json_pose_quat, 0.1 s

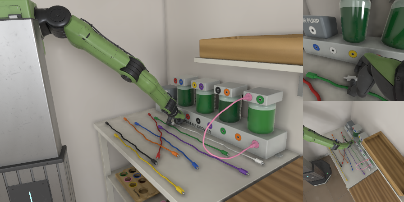R 224 -677 4, 49 16 -86, 29 -96 -1, 13, tips 17 27 106, 17 67 107, 6 43 75, -10 40 66. Base. Camera -954 -291 508, 94 -21 -28, -24 -97 -6
{"arm": {"position": [0.224, -0.677, 0.004], "rotation": [0.043, -0.953, -0.141, -0.263], "gripper": 0.013, "thumb": [0.017, 0.027, 0.106], "index": [0.017, 0.067, 0.107], "middle": [0.006, 0.043, 0.075], "ring": [-0.010, 0.040, 0.066]}, "base": [0.000, 0.000, 0.000]}

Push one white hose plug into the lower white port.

{"arm": {"position": [0.225, -0.677, 0.002], "rotation": [0.042, -0.953, -0.140, -0.264], "gripper": 0.006, "thumb": [0.017, 0.031, 0.106], "index": [0.017, 0.063, 0.107]}}
